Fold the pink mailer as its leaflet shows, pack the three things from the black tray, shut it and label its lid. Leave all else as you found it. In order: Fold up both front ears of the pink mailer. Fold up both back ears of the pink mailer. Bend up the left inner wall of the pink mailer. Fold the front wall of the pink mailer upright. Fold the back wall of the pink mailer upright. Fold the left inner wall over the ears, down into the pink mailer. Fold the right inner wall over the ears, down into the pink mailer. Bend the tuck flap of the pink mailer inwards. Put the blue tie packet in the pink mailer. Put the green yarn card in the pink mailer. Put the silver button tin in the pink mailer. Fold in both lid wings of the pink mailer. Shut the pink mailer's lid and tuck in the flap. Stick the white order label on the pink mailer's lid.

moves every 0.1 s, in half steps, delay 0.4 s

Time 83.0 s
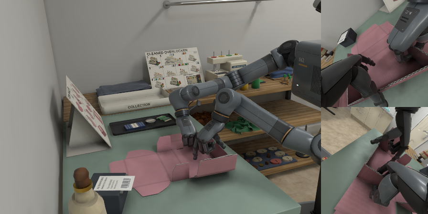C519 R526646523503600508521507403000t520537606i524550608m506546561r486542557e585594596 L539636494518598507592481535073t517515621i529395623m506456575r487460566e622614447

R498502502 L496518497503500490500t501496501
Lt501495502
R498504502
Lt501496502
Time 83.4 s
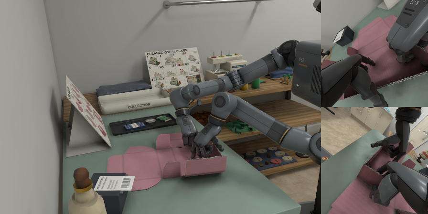C519 R526645523502600508521507403000t519538606i524550609m506546561r486542557e585594596 L537639494522597509591477534074t516516621i529395624m506456575r487460566e621613448

Lt501494502
Rt501515492i499485489 Lt501492503
Rt500507497i499493496m500500501 L498522498t502491503i500501500
Rt500499500i500499500m500500501 L498526498500500498500t502490504i500503501
R498502502i500501500m500500501 L500528498500500500500i500504501
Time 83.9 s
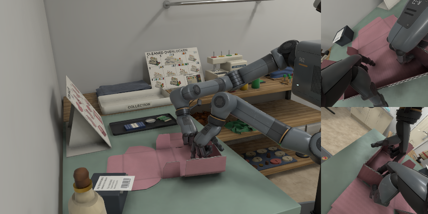C519 R526645523502600507521507403000t519538607i524550609m506546561r486542557e586594596 L537639494522597509591476533074t516517620i529395623m506456575r487460566e621613448

R498500502t500499499i500501499m500499500 L500530498498498500500t502489504i499506502
R499488504499502504500t500499499i500502499m500500499 Lt502490503i499507502
R501468504499506508500t500496500i501504499m500500501 L501528496i499508502
R503440508496510514500t499490500i501513499m500500502r500499504 Li499509502
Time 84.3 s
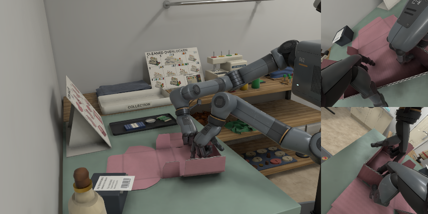C519 R526645523502600508521507403000t519537607i524551610m506546562r486542557e586594596 L537639494521597510592477533075t516517620i529394623m506456575r487460566e622613448

R502414512495514520500t498487501i501515500m500499507r500498506 Lt502491503i499511503
R472412510497516520500t498492500i501511500m500498509r500498507e497472536 Li499511503
R431426503498512518500t499498500i500504500m500500506r500499505 Lt501497501i499512503
R400454493498506512500t500501500m500500506r500500504 Lt501499500i499514503
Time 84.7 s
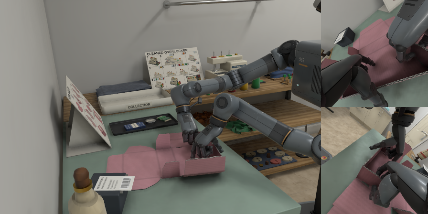C519 R526641524500600507519507402000t519534607i525554609m506545562r486542557e586594599 L537639494517598509592481533071t517513622i529395623m506456575r487460566e623614448

R387476487499502506500
R392494490 Lt500501500
R412506492500500502500 Lt500502500
R432518497499500504500 Lt499502499
